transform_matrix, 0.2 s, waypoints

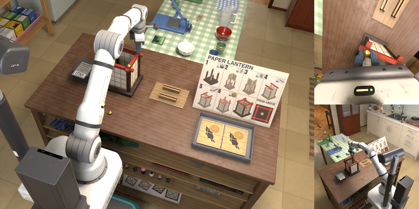R 721 22 224, 0 0 -100, -89 -46 0, 20. Base. Camera -476 -407 1282, 63 16 -76, 31 -95 6
matrix: 0.458 -0.889 0.002 0.721 -0.889 -0.458 -0.001 0.022 0.002 -0.002 -1.000 0.224; gripper: 0.020
base: 0.000 0.000 0.000

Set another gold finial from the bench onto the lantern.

matrix: -0.083 -0.997 0.001 0.721 -0.997 0.083 -0.002 0.022 0.002 -0.002 -1.000 0.223; gripper: 0.001
